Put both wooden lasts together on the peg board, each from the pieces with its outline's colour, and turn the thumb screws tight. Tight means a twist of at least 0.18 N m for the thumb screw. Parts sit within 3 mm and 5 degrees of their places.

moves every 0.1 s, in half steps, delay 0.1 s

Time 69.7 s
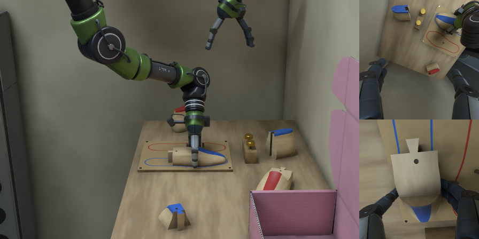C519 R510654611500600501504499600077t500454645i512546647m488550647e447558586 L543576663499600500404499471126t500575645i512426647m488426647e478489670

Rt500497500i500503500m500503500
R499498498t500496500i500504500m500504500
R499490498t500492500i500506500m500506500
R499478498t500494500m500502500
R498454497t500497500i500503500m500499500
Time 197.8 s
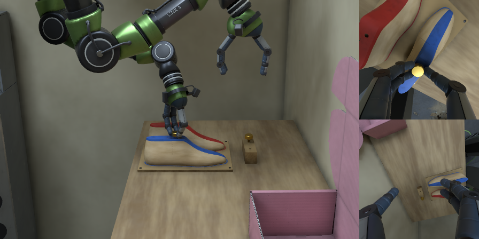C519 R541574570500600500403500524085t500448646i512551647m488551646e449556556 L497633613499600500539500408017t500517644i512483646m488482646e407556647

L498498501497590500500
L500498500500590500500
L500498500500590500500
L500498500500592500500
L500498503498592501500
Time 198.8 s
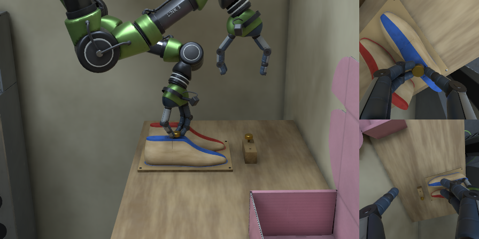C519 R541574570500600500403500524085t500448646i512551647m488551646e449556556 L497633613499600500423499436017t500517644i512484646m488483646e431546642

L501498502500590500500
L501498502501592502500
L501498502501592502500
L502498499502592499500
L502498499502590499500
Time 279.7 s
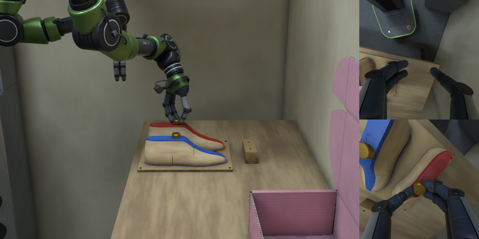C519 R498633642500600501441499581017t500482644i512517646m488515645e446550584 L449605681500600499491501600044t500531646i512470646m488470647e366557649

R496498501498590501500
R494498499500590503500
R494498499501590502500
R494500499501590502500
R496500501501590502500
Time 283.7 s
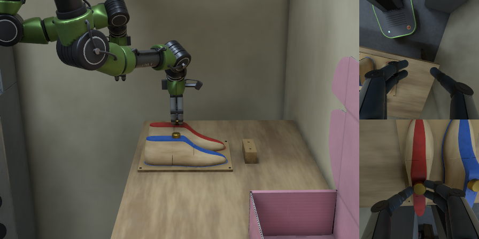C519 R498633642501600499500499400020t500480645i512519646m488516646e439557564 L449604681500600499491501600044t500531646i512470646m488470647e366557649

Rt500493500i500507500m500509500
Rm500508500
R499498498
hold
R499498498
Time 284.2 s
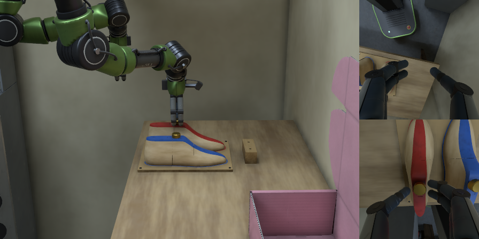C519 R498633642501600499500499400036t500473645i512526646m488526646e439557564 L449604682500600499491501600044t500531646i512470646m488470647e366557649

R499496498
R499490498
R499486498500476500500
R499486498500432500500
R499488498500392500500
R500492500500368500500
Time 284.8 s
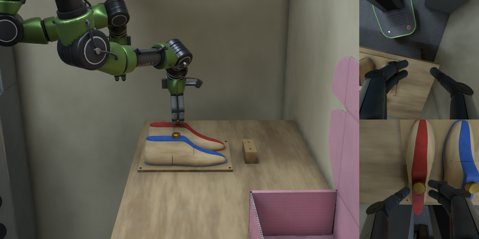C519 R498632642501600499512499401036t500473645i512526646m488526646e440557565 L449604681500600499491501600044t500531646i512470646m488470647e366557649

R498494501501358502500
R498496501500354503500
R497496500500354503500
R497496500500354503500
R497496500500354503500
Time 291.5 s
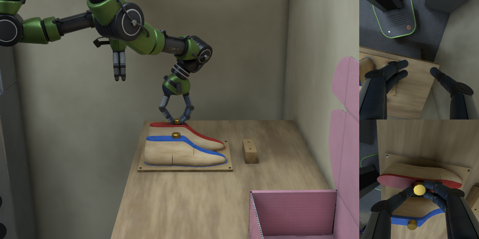C519 R497633642501600500600499509017t500481644i512517646m488515645e459545585 L449604681500600499491501600044t500531646i512470646m488470647e366557649

R501500502503590500500
R501500502502592499500
R501500502502592499500
R503500500502590499500
R502500499502590499500
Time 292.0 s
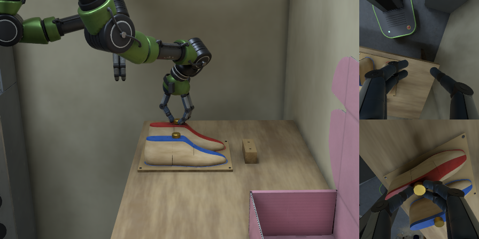C519 R498633642501600499588499453017t500482644i512517646m488515645e454550577 L449604681500600499491501600044t500531646i512470646m488470647e366557649

R502500499503590498500
R501498502503590498500
R501498502503590498500
R500500500502590499500
R502500499502590499500t500512496i500490496m500493497
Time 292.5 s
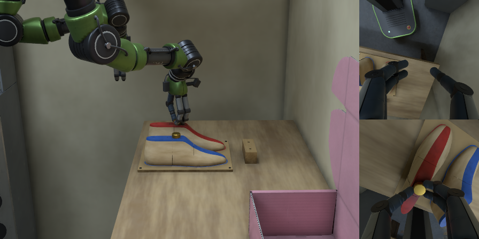C519 R498633642500600499543499410017t500482644i512517646m488515645e445555569 L449604682500600499491501600044t500531646i512470646m488470647e366557649

R502500499502590499500t500514495i500488496m500492497
R500500500502590499500m500491497
R500498500502572499500
R500498500502544499500
hold
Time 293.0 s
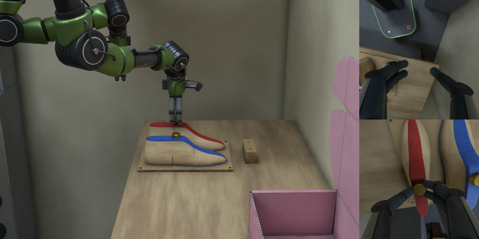C519 R498633642500600499479499402017t500482644i512517646m488515645e438557563 L449605682500600499491501600044t500531646i512470646m488470647e366557649

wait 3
Rt500510497i500491497m500493498
Rt500503499i500497499m500498499
Rt500499500i500501500m500501500
Rt500498500i500502500m500502500
Rt500497500i500503500m500503500
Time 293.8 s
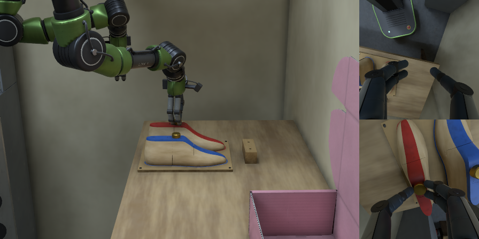C519 R499633643500600499474499403021t500480644i512519647m488517646e437557563 L449605682500600499491501600044t500531646i512470646m488470647e366557649

Rt500496500i500505500m500505500
Rt500494501i500507500m500508501
Rm500508501
Rt500496501m500505501
hold
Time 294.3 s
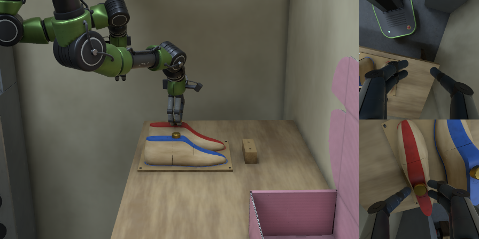C519 R499633642500600499474499403034t500474645i512526647m488526646e437557563 L449605682500600499491501600044t500531646i512470646m488470647e366557649

hold
R498494497
R498490497500490500500
R498488497500454500500
R499488498500414500500
R500490500500382500500
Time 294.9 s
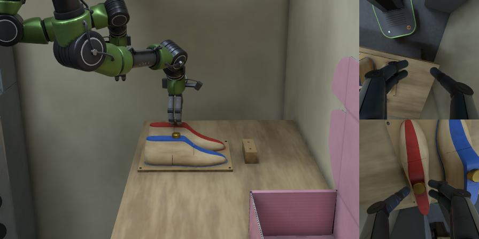C519 R498632642500600499487499401037t500473646i512526647m488527647e437557563 L449604681500600499491501600044t500531646i512470646m488470647e366557649

R500494500500366500500
R500496500503360500500
R498496501501358502500
R498496501501358502500
R498496501500358503500
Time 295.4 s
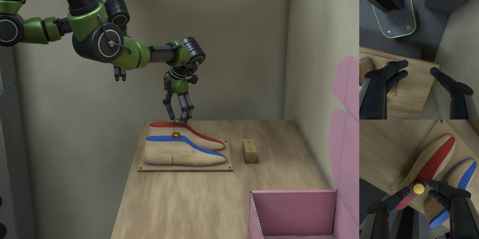C519 R498632642502600500572498431037t500473646i512526647m488527647e448554571 L449605682500600499491501600044t500531646i512470646m488470647e366557649

R497496500500358503500
R497496500498358504500
R496496498497360502500
R499496498497360502500
R498498497497358500500
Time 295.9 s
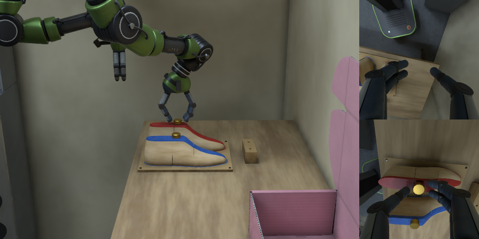C519 R498631643501600502597498524037t500473646i512526647m488527647e459545585 L449605682500600499491501600044t500531646i512470646m488470647e366557649

R498498497497358500500
R496498498497358500500
R496496498497358500500
R497496500497358500500
R498496497499358498500
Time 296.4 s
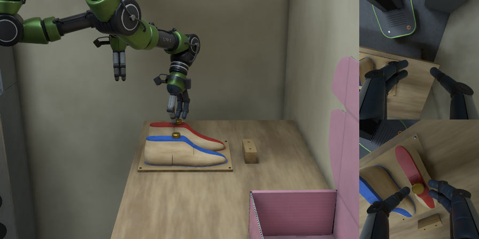C519 R498631642500600502532498595037t500473646i512526647m488527647e458541593 L449605682500600499491501600044t500531646i512470646m488470647e366557649

R498498497499358498500
R498498497499358498500
R498498497499358498500
R499498496499358498500
R498498497500358497500
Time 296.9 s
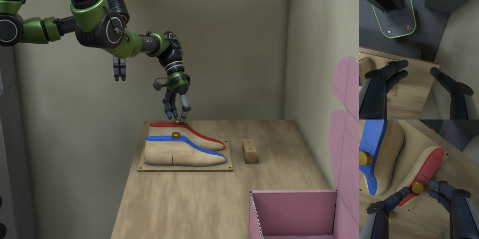C519 R498631642498600501438498578037t500473646i512526647m488527647e447549586 L449605682500600499491501600044t500531646i512470646m488470647e366557649

R498498497500358497500
R498498497500360497500
R499500496503360498500
R500502497503364498500
R500504497503370498500
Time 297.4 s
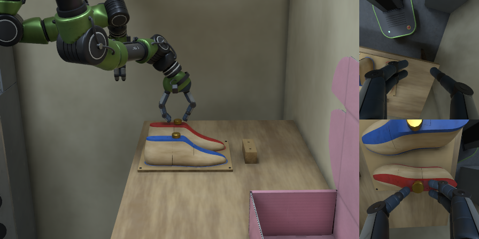C519 R498631642498600498401498490037t500473646i512526647m488527647e438556571 L449605682500600499491501600044t500531646i512470646m488470647e366557649

R503508500505402496500
R503510500
R500510500504476499500
hold
hold
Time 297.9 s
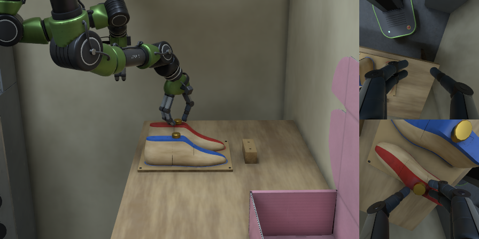C519 R499633642500600499419499441037t500473646i512526647m488527647e435557563 L449605682500600499491501600044t500531646i512470646m488470647e366557649

R499500498500500500500
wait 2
R498498497t500507500i500493500m500493500
R499496496t500512500i500488500m500488500
Rt500512500i500488500m500488500
R499498498500506500500t500504498i500497499m500497499
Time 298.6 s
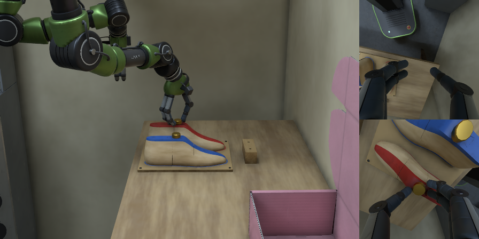C519 R499633642500600499419499441026t500478646i512521647m488521647e435557563 L449605682500600499491501600044t500531646i512470646m488470647e366557649

R499498498500528500500t500505497i500498498m500499498
R499500498500556500500t500509497i500494498m500495498
R499498498500576500500t500511497i500492498m500492498
R497498500500586500500t500511497i500491498
R499498498499590498500t500512496m500492498
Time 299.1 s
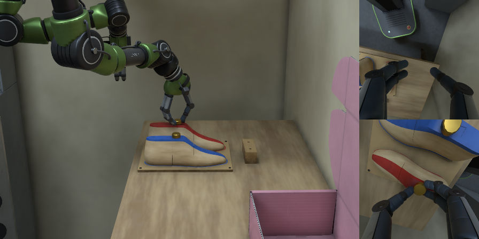C519 R499633642499600499408499462019t500482645i512518646m488517646e436557565 L449604682500600499491501600044t500531646i512470646m488470647e366557649

R497498500499590498500t500513496i500491498
R497498500499590498500t500514495i500490497m500492497
R497498500499590498500
R497498500500590500500t500516494i500489496m500490497
R497498500500590500500
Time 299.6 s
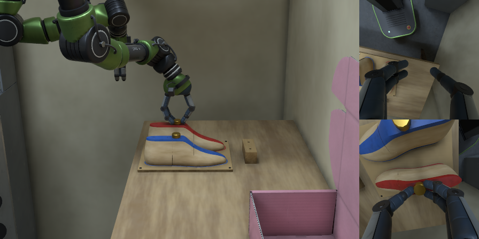C519 R498633641499600499403499524018t500482646i512517647m488516646e440555574 L449605681500600499491501600044t500531646i512470646m488470647e366557649

R497498500500590500500t500517493i500488495m500489496
R497498500500590500500
R498498501500590500500t500519492i500487495m500488496
R497498500498590501500
R497498500498590501500
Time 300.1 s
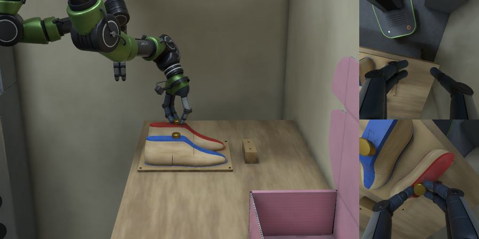C519 R498633641500600501436499577017t500482645i512516646m488516646e446550584 L449605682500600499491501600044t500531646i512470646m488470647e366557649

R497498500498590501500
R498498501501590502500
R498498501501590502500
R498498501501590502500
R498498501501590502500
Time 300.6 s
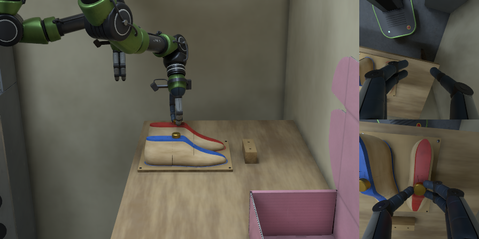C519 R498633641500600501494499600017t500482645i512516646m488516646e453544592 L449605682500600499491501600044t500531646i512470646m488470647e366557649

R498498501501590502500
R498498501501590502500
R501498502501590502500
R501498502501590502500
R501498502501592502500
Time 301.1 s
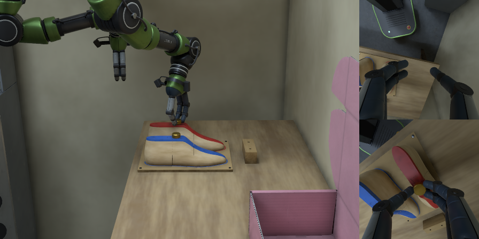C519 R497633642501600500555499584017t500482645i512516646m488516646e460540594 L449605682500600499491501600044t500531646i512470646m488470647e366557649

R501498502503592500500
R501498502503592500500
R500498500503590500500
R500498500503590500500
R500498500503590500500
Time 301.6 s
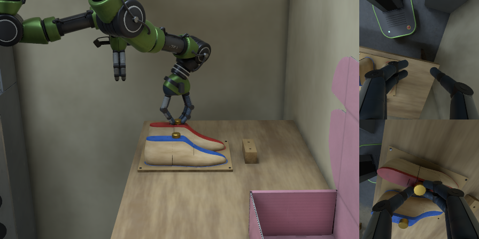C519 R498633642501600500594499535017t500482645i512516646m488516646e461543589 L449605682500600499491501600044t500531646i512470646m488470647e366557649

R501498502503592500500
R501498502503592500500
R501498502503592500500
R501496502502590499500
R502496499503590498500
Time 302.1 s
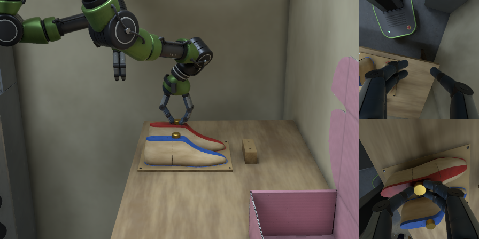C519 R498633642501600499596499472017t500482645i512517646m488516646e456548580 L449605682500600499491501600044t500531646i512470646m488470647e366557649

R502498499503590498500
R502498499503592498500
R502498499503592498500
R502498499503592498500
R502498499503592498500
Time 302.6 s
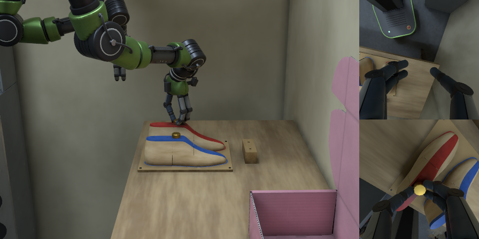C519 R498633642501600498561498421017t500482645i512517646m488516646e448554571 L449605682500600499491501600044t500531646i512470646m488470647e366557649

R502498499502590499500
R500498497502590499500
R500496500503590498500
R500496500503586498500
R500496500503562498500
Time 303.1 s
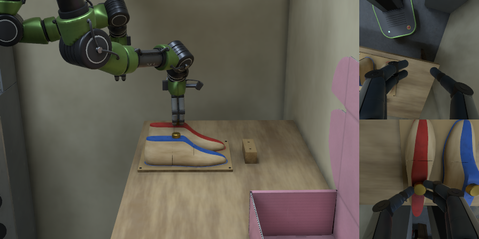C519 R498633642500600498502498400017t500482645i512517646m488516646e440557565 L449605682500600499491501600044t500531646i512470646m488470647e366557649

hold
hold
hold
R499496498502502499500
hold
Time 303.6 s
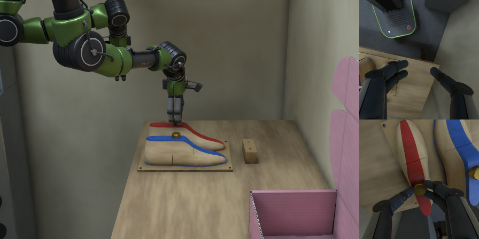C519 R499633642500600499475499403017t500482645i512517646m488516647e437557563 L449605682500600499491501600044t500531646i512470646m488470647e366557649

hold
Rt500509497i500493498m500493498
Rt500501500i500499500m500499500
Rt500499500i500501500m500501500
Rt500498500i500503500m500503500
Rt500497499i500504499m500504499
Rt500492499i500508499m500509499
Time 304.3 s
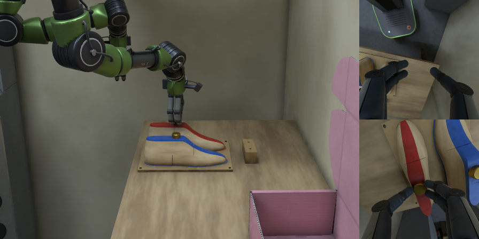C519 R499633642500600500474500403022t500480646i512519647m488519647e437557562 L449604682500600499491501600044t500531646i512470646m488470647e366557649

R499500498t500493500i500507500
Rm500506500
hold
hold
R499496498
R499490498
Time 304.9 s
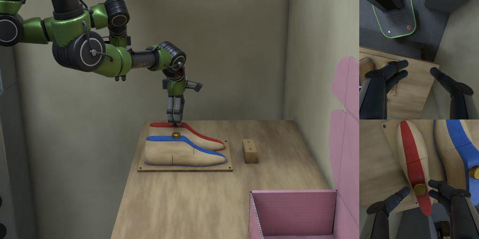C519 R499633642500600500474500403037t500473645i512526647m488527646e437557562 L449605682500600499491501600044t500531646i512470646m488470647e366557649

R499488498499478498500
R499486498497438500500
R499488498498398501500
R499492498501374502500
R498496501501362502500
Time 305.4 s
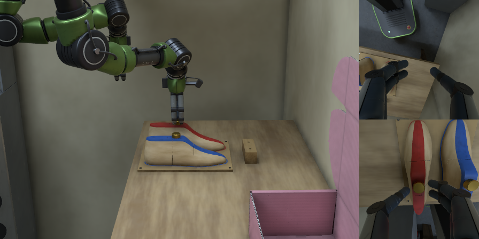C519 R498631642501600498510498400037t500473645i512527647m488527646e439557564 L449604681500600499491501600044t500531646i512470646m488470647e366557649

R500496503503360500500
R498496501501358502500
R498496501500358503500
R497496500500358503500
R497496500500358503500
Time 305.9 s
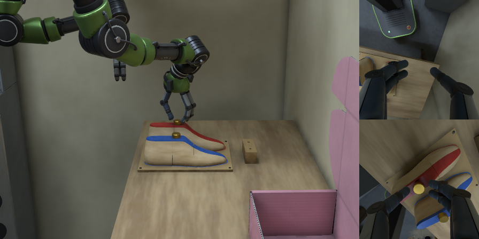C519 R498631642503600500589498454037t500473645i512527647m488527646e451552574 L449605682500600499491501600044t500531646i512470646m488470647e366557649

R496498498498358504500
R496496498497358502500
R496496498497358502500
R496496498498358501500
R496498498497360500500
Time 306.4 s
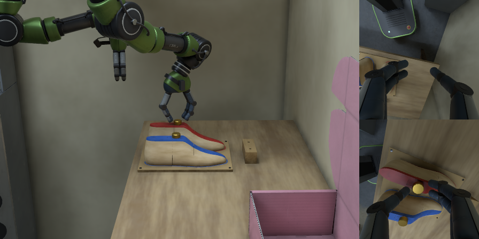C519 R498631642501600502587498550037t500473645i512527647m488527646e460543588 L449605682500600499491501600044t500531646i512470646m488470647e366557649

R496498498497360500500
R496498498497358500500
R498496497497358500500
R498498497499358498500
R498498497499358498500
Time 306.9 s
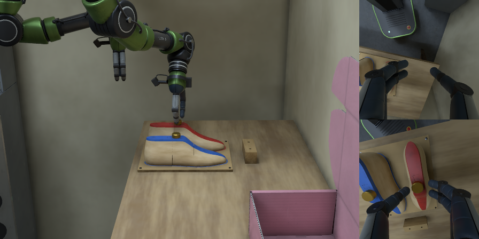C519 R498631642499600501505499600037t500473645i512527647m488527646e455543593 L449605682500600499491501600044t500531646i512470646m488470647e366557649

R498498497499358498500
R498498497499358498500
R498498497500358497500
R498498497500358497500
R498498497500358497500
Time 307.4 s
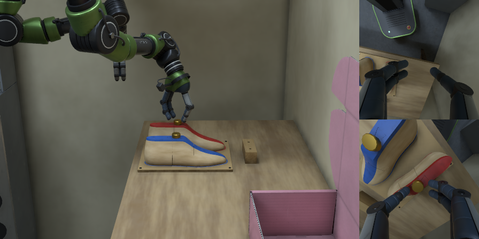C519 R498631642498600499413498550037t500473645i512527647m488527646e442553579 L449605682500600499491501600044t500531646i512470646m488470647e366557649

R499498496502358499500
R499500496503360498500
R500504497504364499500
R500506500505380496500
R503508500505420496500
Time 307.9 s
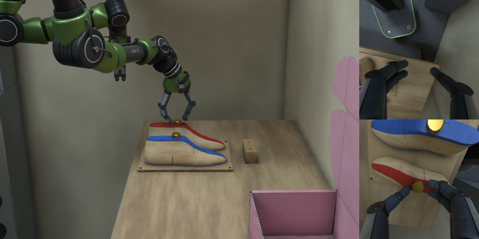C519 R498631641498600497407497464037t500473645i512527647m488527646e436557567 L449604681500600499491501600044t500531646i512470646m488470647e366557649

R503510500
R500508500
hold
hold
hold
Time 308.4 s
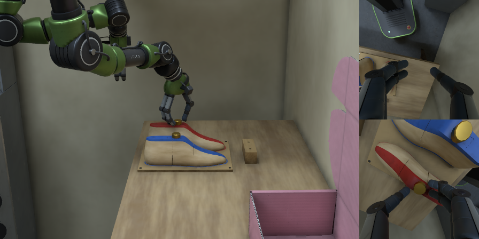C519 R499633642500600499419500441037t500473645i512527647m488527646e435557563 L449605682500600499491501600044t500531646i512470646m488470647e366557649

Rt500502500i500498500m500499500
R498500497t500510500i500490500m500491500
Rt500512500i500488500m500489500
R499500498500504500500t500510500i500489500m500489500
R499498498500528500500t500499500i500494500m500496500
R498500497500554500500t500502499i500498499m500501500
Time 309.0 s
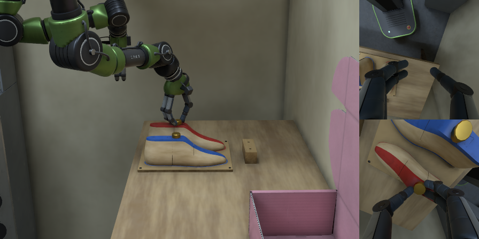C519 R499633642500600499418500442020t500481646i512518648m488517647e435557563 L449605682500600499491501600044t500531646i512470646m488470647e366557649

R499500498500576500500t500512496i500492497m500494498
R500500500500586500500t500521491i500487494m500488495
R499498498500590500500t500527487i500482492m500483493
R497498500500590500500t500524489
R497498500499590498500i500481492
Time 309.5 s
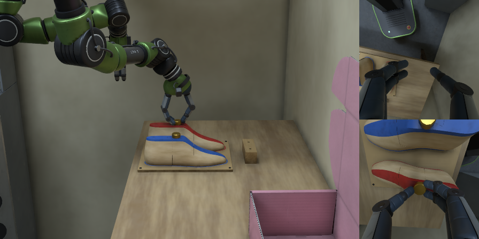C519 R499633641499600500400499492017t500482645i512517647m488515646e437556568 L449605682500600499491501600044t500531646i512470646m488470647e366557649

R497496500499590498500t500524489i500480492
R497496500499590498500
R497496500500590500500
R497496500498590501500
R497496500498590501500
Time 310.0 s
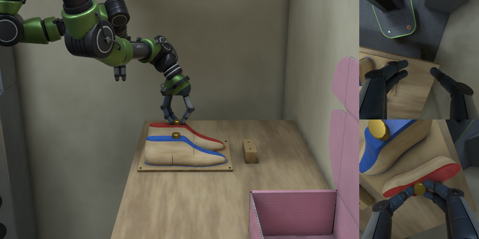C519 R498633641499600500415499553017t500482645i512517647m488515646e442553578 L449605681500600499491501600044t500531646i512470646m488470647e366557649

R497496500498590501500
R497496500500590500500
R497496500500590500500
R497496500500590500500
R497496500500590503500
